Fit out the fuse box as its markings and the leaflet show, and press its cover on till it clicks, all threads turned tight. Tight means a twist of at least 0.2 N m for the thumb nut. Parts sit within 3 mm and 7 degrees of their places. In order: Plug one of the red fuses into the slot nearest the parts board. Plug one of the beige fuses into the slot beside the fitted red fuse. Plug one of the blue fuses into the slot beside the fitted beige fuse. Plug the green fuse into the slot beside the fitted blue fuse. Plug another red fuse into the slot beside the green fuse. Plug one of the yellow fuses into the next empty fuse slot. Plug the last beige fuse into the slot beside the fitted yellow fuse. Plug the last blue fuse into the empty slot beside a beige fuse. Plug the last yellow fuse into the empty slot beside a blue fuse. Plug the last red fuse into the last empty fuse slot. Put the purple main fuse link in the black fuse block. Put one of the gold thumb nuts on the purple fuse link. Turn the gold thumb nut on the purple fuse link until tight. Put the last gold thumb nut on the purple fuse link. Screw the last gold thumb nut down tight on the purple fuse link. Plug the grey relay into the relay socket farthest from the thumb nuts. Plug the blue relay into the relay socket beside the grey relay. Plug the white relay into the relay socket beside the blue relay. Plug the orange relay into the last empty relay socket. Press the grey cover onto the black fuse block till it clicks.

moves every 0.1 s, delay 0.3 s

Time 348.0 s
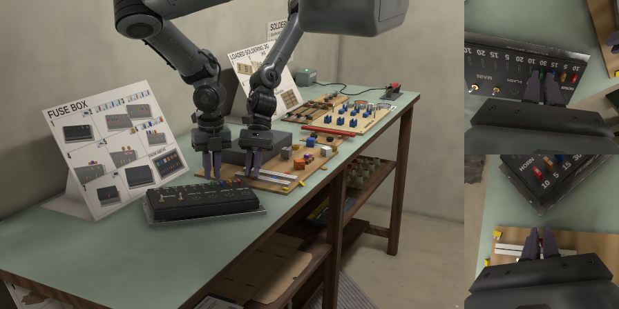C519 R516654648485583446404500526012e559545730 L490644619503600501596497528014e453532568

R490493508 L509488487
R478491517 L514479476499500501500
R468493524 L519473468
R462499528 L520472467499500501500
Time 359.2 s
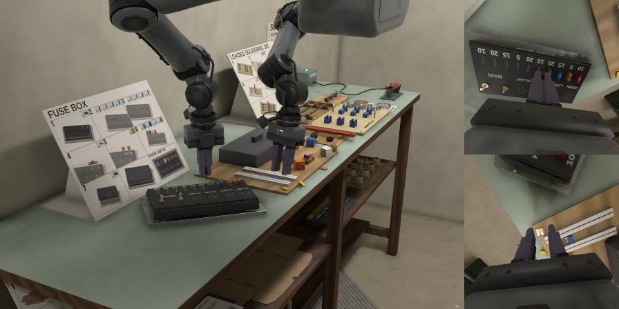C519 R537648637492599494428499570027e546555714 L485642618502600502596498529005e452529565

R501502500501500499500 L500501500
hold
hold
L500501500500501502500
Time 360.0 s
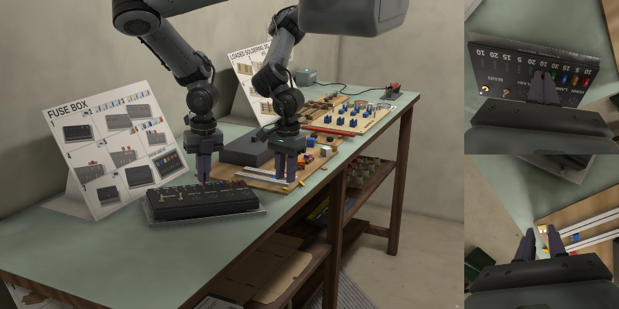C519 R539652637500600500427500569027e543558708 L484645618499600500596501528005e452531567

L500506499
L500506500
L500507499
L501509499
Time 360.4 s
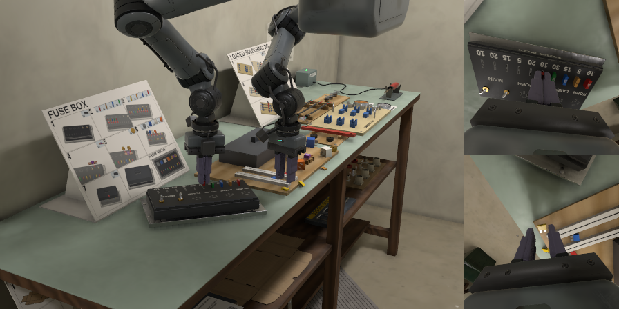C519 R539652637500600500427500569027e543558708 L484647618497600500596503527005e453532569

L501509499
hold
hold
L500503499
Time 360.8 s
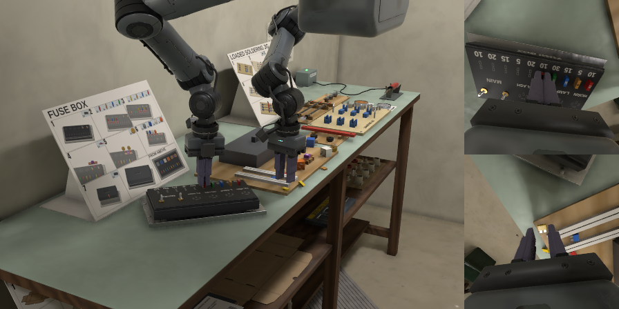C519 R539652637500600500427500569027e543558708 L484648618497600500596503527005e453533569

L500501500
L500500500
hold
hold
R499503500
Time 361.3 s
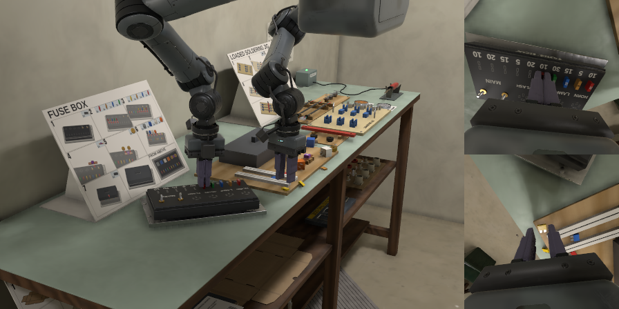C519 R539652637500600500427500569027e543558708 L484649618497600500596503527005e454533569

R499508500
R500512499
R499514500
R499512500
R500509500
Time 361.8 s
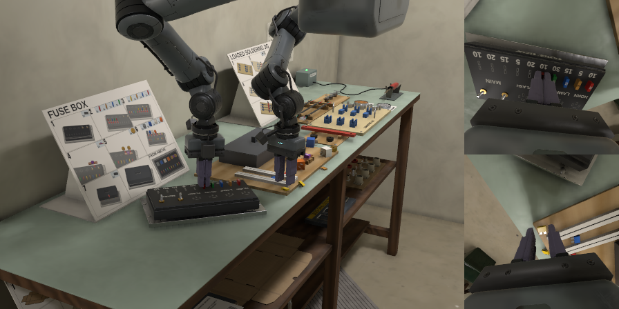C519 R539655637500600500427500568027e544559707 L484649618497600500596503527005e454533569

R501505499
hold
hold
hold
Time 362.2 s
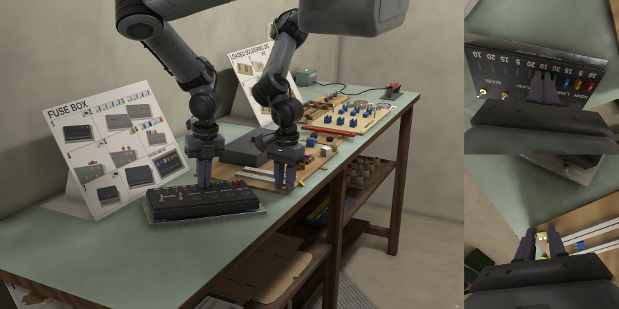C519 R539659637500600500427500568027e545561707 L484649618497600500596503527005e454533569

R500500501500500500488 L500500500500500500510
L500500500500500500509
R500500500
hold
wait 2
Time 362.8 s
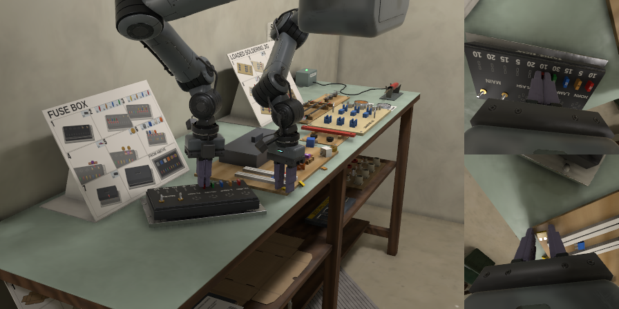C519 R539660637500600500427500568027e545561707 L484649618497600500596503527005e454533569

R500497501 L500498500
R500493502500500500496 L500493499
R499488509 L501484496e496487498
R498485521 L504473491500500499500
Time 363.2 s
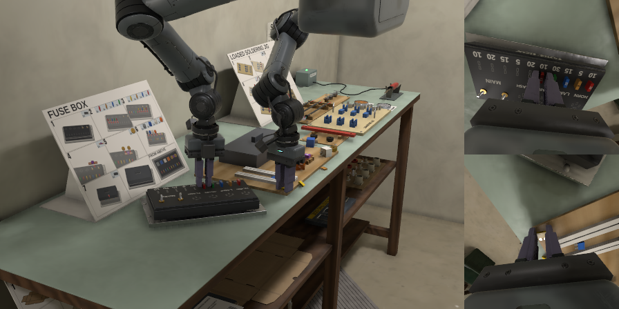C519 R539659637500600500427500568019e545560707 L484648618497600500596503527014e453533569

R497487536 L507465485500500498500
R496492548 L509462480500500498500
R496498554 L509468481500500498500
R496502556 L506479487
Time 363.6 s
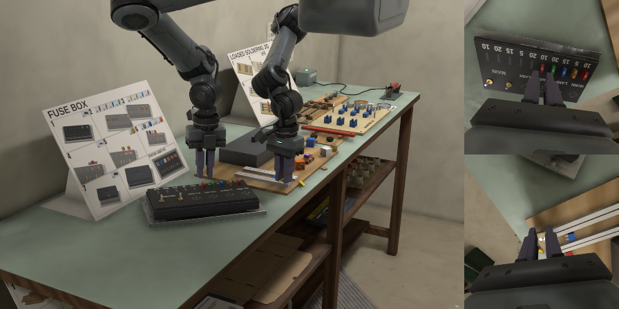C519 R538654644500600500427500568019e545557711 L485639615498600500596502527014e452528567

R497507549 L503489493499500499500
R498512536
R498514522
R499513510
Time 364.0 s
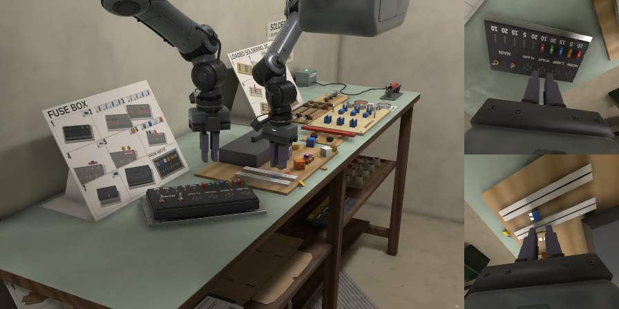C519 R536653667500600500427500569019e556546727 L488628608500600500596500528014e449520559

R500509503
hold
R500501500500500500510
R500500500500500500508
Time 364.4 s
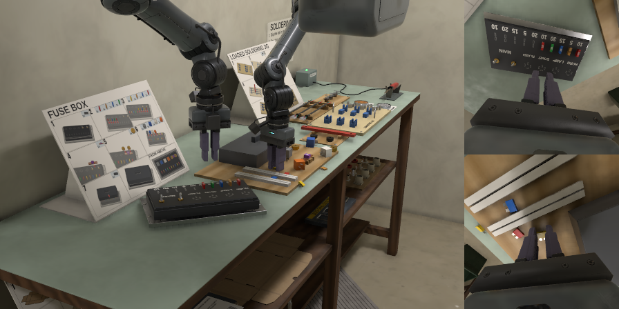C519 R536659676500600500427500569019e562544731 L488627608500600499596500527014e449519559

hold
hold
hold
hold
R501500501
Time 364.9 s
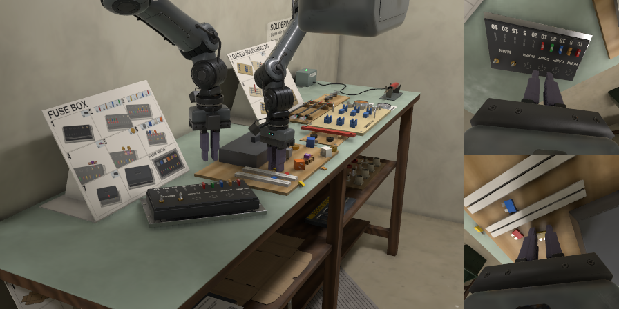C519 R536659676500600500427500568027e562545731 L488627608500600499596500527014e449519559

R502500503
R505500505
R507500507500501500500
R507500508
R505501506
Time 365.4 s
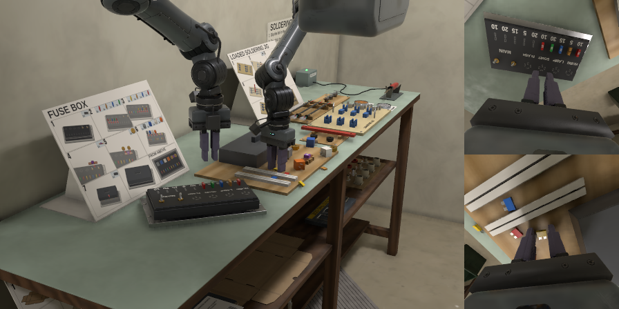C519 R536659676500600500427500568027e562545731 L488627608500600499596500527014e449519559

R503501503
hold
hold
hold
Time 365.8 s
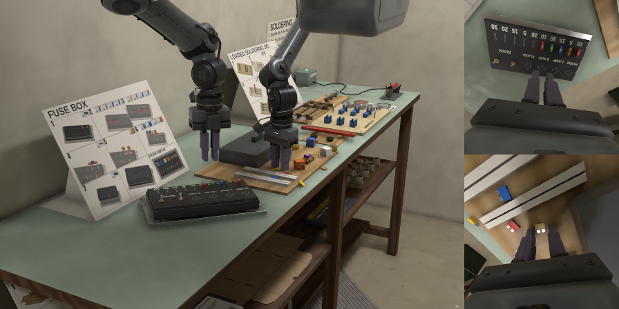C519 R539660679500600500428500569027e566543733 L488627608500600499596500527014e449519559

R500500500500500500488
hold
hold
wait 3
R500497500500500500496 L503500501501499498500
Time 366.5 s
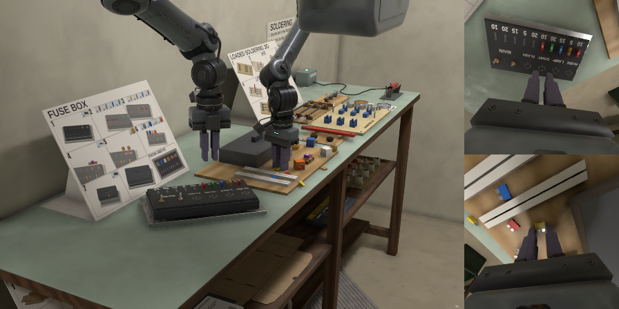C519 R539660679500600500428500569018e566543733 L488627608500600499596500527014e449519559

R499493499 L508499503503497496500
R496487494498501503500 L516499504506495492500
R492480485495502506500 L524498506509493486500
R486477472491503511500 L529497509510491482500
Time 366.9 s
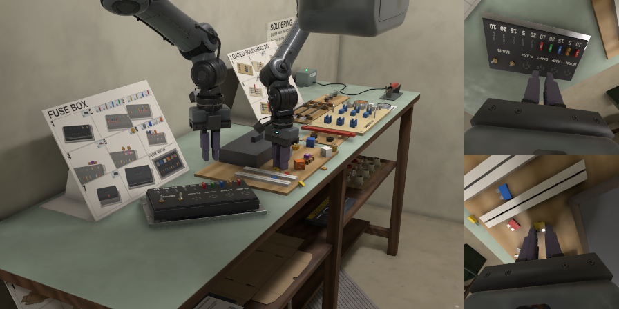C519 R539659679500600500428500569018e566543733 L489627608502600501596498529014e449519558

R478475459488504516500 L532496510511490480500
R475474452485506519500 L534495510511489479500
R472472448483506521500e519507501 L533495510510489478500
R472472448482506521500 L531495511510491478500
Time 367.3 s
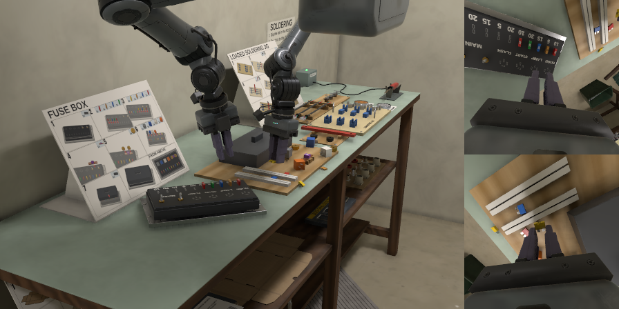C519 R534650670487599491430498572018e570541736 L500626612522596515589473538014e450523547

R472472449482505520500 L527495512509492480500e508514483
R476475456484505518500 L520497511506494485500
R481480467487504514500 L511499509503496490500
R488487479492502510500 L504500507502498495500
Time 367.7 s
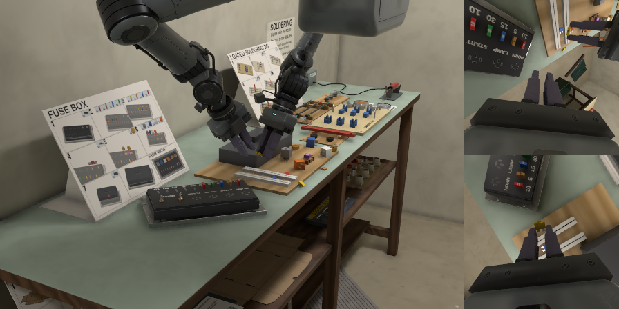C519 R521637645455583467438498579018e578546735 L516624617550579536566439543014e454531533

R494494490496501505500 L501500504
hold
R500500500
hold
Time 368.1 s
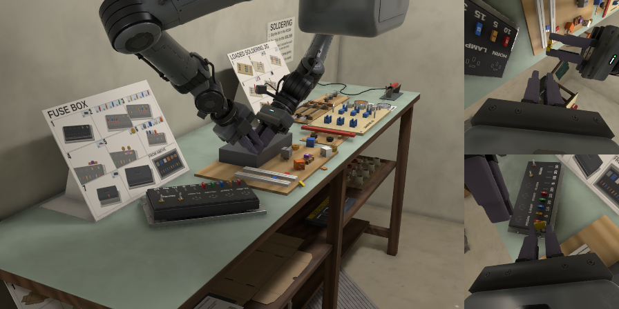C519 R515631635443571459442500581018e579552732 L518623620555573540559432543014e455534532

hold
L497502507500500499500
L494505516
L492506523
L492507525
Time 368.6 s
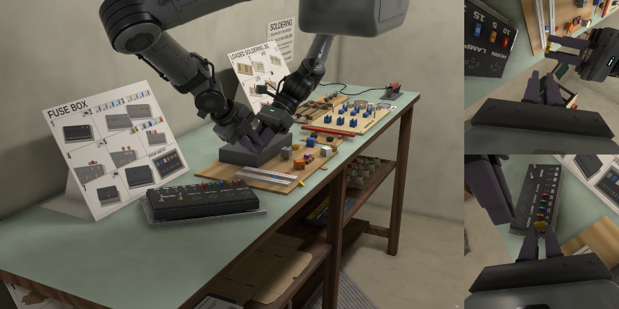C519 R515631635442571459442500581018e579552732 L518623620555573540559432543014e455534532

L493506521
L494505515
L496503508499500500500
L499501503499500500486
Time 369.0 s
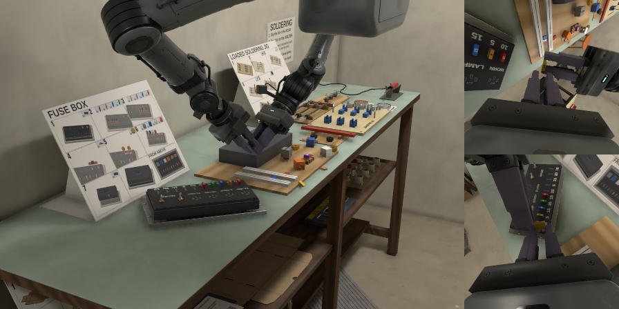C519 R515631635442571459442500581018e579552732 L515626629556572540558431543014e454536540

L500500500500500501500
hold
L500500500
hold
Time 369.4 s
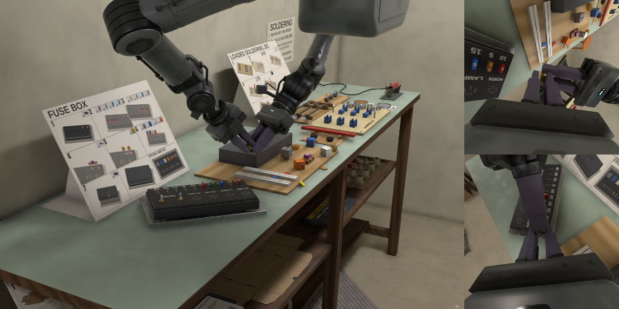C519 R515631635442571459442500581018e579552732 L514627633556573539558431544014e454537545

hold
R500500500500500500510
R500500500500500500509
hold
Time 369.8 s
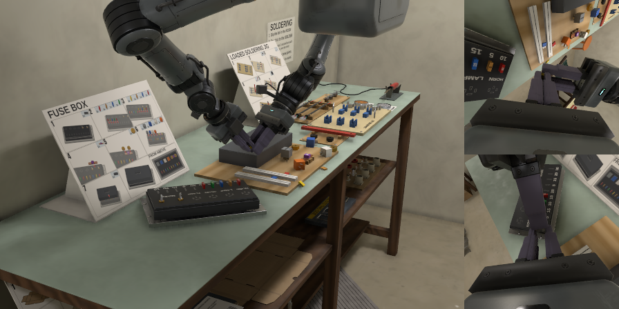C519 R515631635443571459442500581018e579552732 L514627633556573539559432544005e454537545

hold
hold
hold
L499499499
R504498502500501499500 L497497498
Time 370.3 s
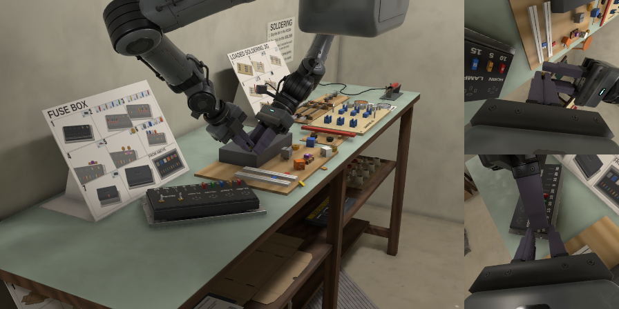C519 R515631635443571459442500581027e579552732 L514627633556573539559432544005e454537545

R509497506499502497500 L494496496500501501500
R519500515498507492503 L487497493498502505500
R529505524496513486500 L479500490496503510500
R538513531495520480500e523483511 L473508487495506515500
R544518535496524476500 L469515486493508519500
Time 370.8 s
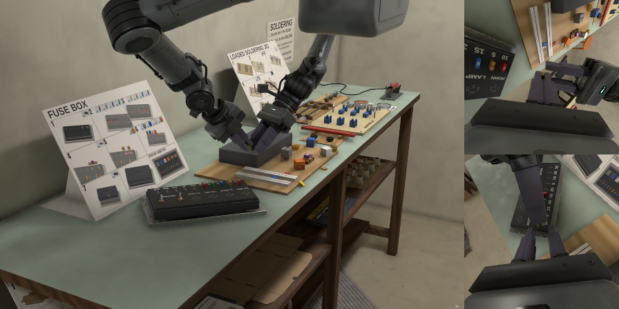C519 R517630636443572459443502582027e581551733 L512626632555573539559432543005e453536544

R547520537497527475500 L466518485491509521500e494484523
R548520539498529475500 L466518485490510521500
R548520538499530476500 L465518484489510521500
R547520538501531478500 L466517484489510520500
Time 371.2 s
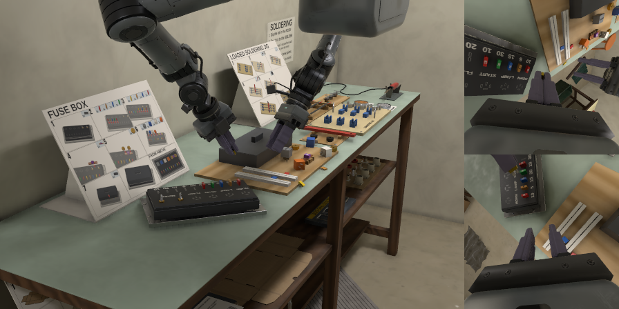C519 R533635649455584469471519594030e591544737 L501629626541586529575450542005e451530546

R548520538504532479500 L470517486490509518500
R548519538506532480500 L475516489491508515500
R542519534506528484500e505497500 L484515493494505509500
R534518527506523488500 L492513496497502505500
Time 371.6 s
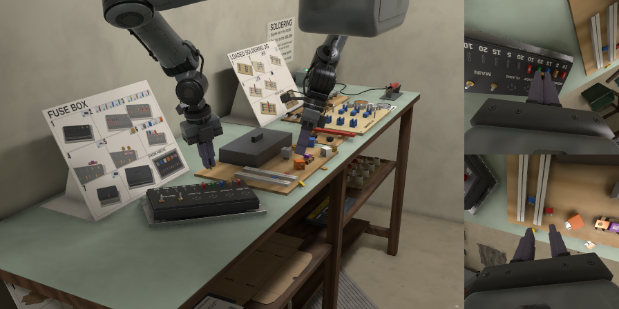C519 R553643666476596483523522595030e601538740 L486637619516598510592482535005e450525557

R522515517505515492500 L497510498
R511511508503508495500 L499507499
R503506503 L500504500
hold
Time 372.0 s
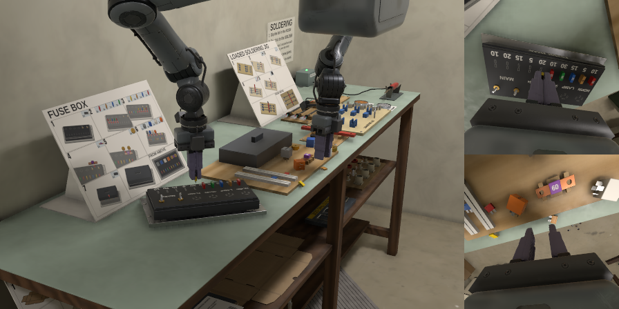C519 R572651680496600498564505577030e605537740 L478644616501600500596499528005e451527565

hold
R500500500
hold
hold
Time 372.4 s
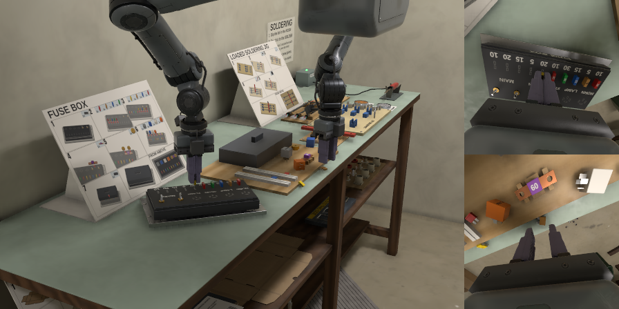C519 R575654683500600500569500572030e604538739 L478646616500600500596500528005e451528566

R500506500 L500501500499500503500
R500512500499500500500 L500502501499500505500
R500515500 L501503501499501503500
R500515500 L500503500
R500511500 L499504499
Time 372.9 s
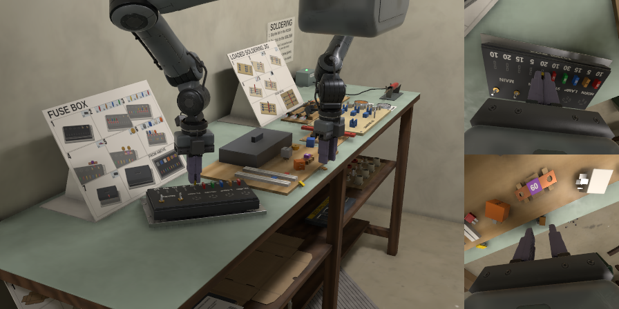C519 R574656683500600500569500572030e604539739 L478646616498600499596503528005e452528567

R500506500 L500505499
L500506500
L500507500e502508498
R501500500 L501508500e503512495
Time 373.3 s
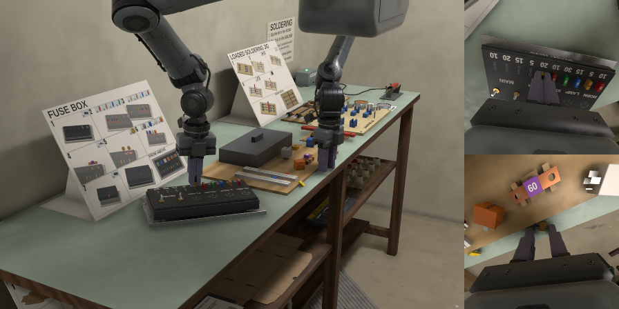C519 R575661683500600500569500572030e602542738 L478647616496600499596504527005e452529568

L501508499e503511495
L500508499e502508497
hold
L500502500
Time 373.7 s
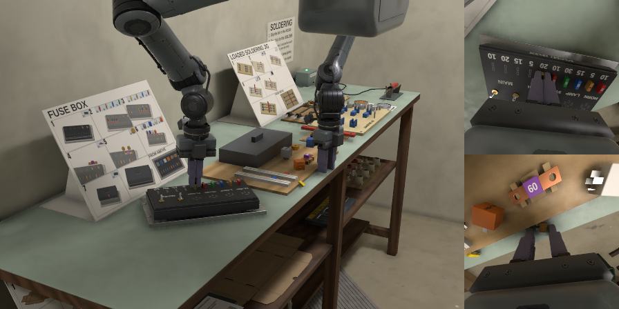C519 R574662683500600500569500572030e602542738 L478648616496600498596504527005e453531567

L500500500
L500499500
hold
hold
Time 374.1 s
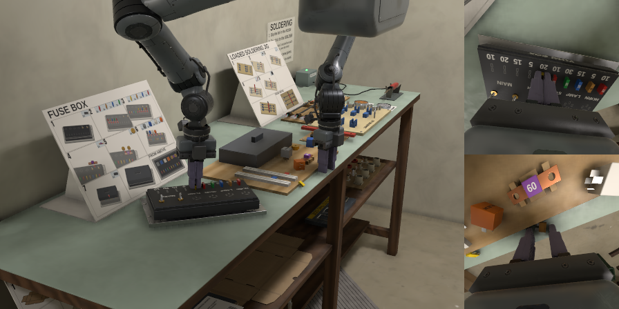C519 R575662683500600500569500572030e602542738 L478649616496600499596504527005e453533566

R500500500500500500478 L500499500500500500510
L500499500500500500509
hold
hold
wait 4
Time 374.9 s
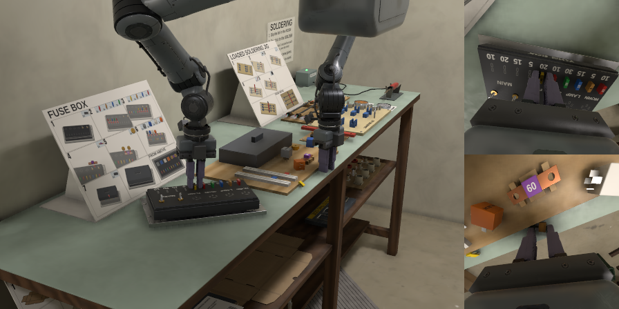C519 R575662683500600500569500572019e602542738 L478649616496600499596504527015e453532566

R500497500 L500497500
R500492500 L500491500
R499488500 L500488500
R499488500 L500490500
R500491500 L500493501
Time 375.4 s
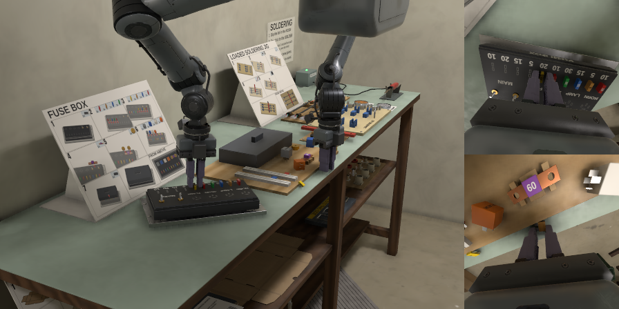C519 R575661683500600500569500573018e602542738 L478648616496600499596504527014e453532566

R500496501 L500497501
hold
hold
hold
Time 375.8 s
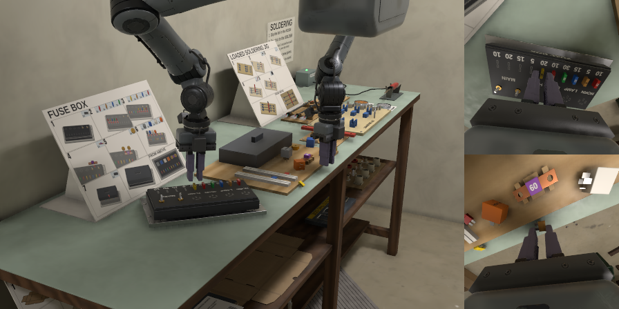C519 R575656683500600500569500572018e604539739 L478644616496600499596504527014e452529565

R499494500 L504493496
R495486500 L510485492500500499500
R486478502 L515474487501500498500
R476474504 L519467483501499498500
R463480506 L518469484500500498500
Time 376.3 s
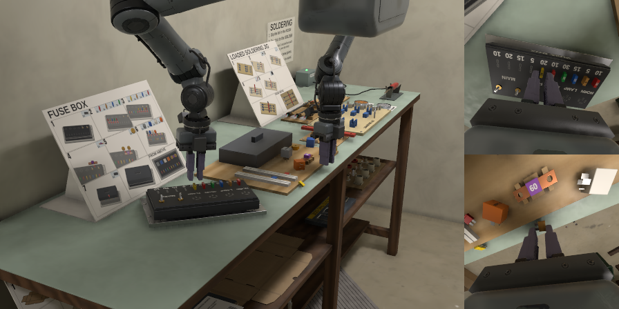C519 R574654683500600499569500573018e605538739 L480642615496600499596504527014e451528564

R454490507e462504502 L513477489500500498500
R452505507 L507488494
R457517507
R471526504
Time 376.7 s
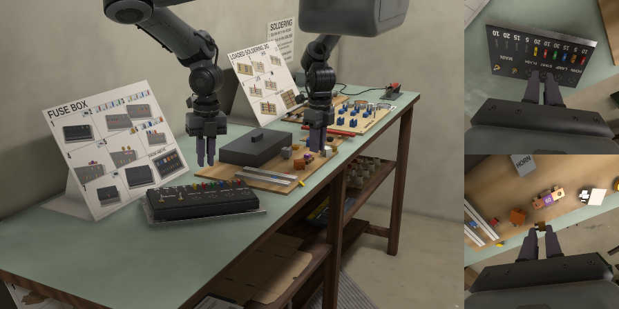C519 R564646684500600499569501572018e600536741 L487630609499600500596501528014e449523558

R483529503
R492524501
R498515500
R500507500 L500500500
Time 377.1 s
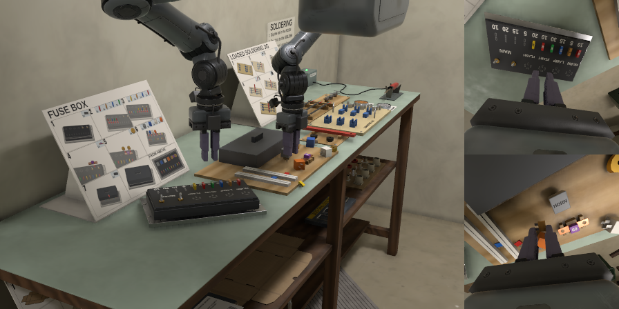C519 R546652687501600499569500572018e585541738 L488627608500600500596501528014e449521557

R500503501500500500511
hold
hold
hold
